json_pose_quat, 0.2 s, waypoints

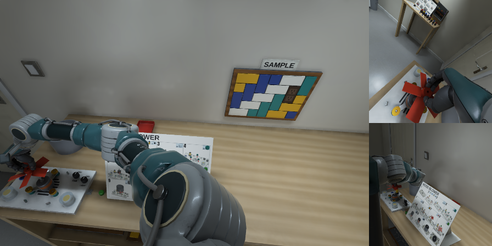R 703 -391 1042, 1 3 -100, 99 13 2, 19, tips 16 30 124, 24 65 125, 7 63 124, -11 43 56, -22 42 51. Base. Head -83 43. Camera 65 -88 1629, 9 -73 -68, -99 -12 0
{"arm": {"position": [0.703, -0.391, 1.042], "rotation": [0.004, -0.660, -0.751, -0.014], "gripper": 0.019, "thumb": [0.016, 0.030, 0.124], "index": [0.024, 0.065, 0.125], "middle": [0.007, 0.063, 0.124], "ring": [-0.011, 0.043, 0.056], "little": [-0.022, 0.042, 0.051]}, "base": [0.000, 0.000, 0.000], "head": [-1.449, 0.747]}

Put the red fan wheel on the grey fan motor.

{"arm": {"position": [0.699, -0.391, 1.035], "rotation": [0.002, -0.658, -0.753, -0.016], "gripper": 0.004, "thumb": [0.017, 0.041, 0.121], "index": [0.023, 0.058, 0.124], "middle": [0.006, 0.060, 0.123], "ring": [-0.010, 0.043, 0.056], "little": [-0.021, 0.042, 0.051]}, "head": [-1.448, 0.747]}
